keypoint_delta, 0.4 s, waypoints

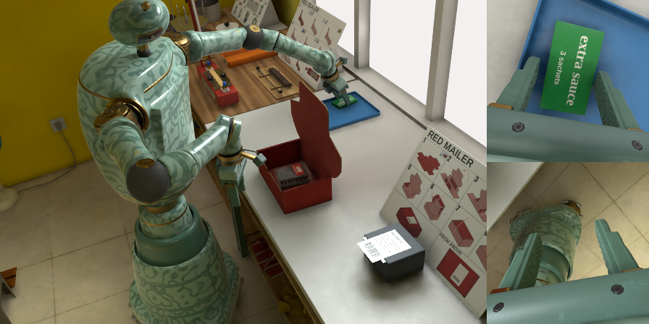R -126 889 1093, 2 100 0, -21 0 -98, 56. L 272 1035 1815, 36 92 18, 47 -1 -88, 59. Base. Camera 1845, -7 58 81, 99 13 0

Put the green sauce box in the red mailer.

R500500500 L501510500500499500500499500
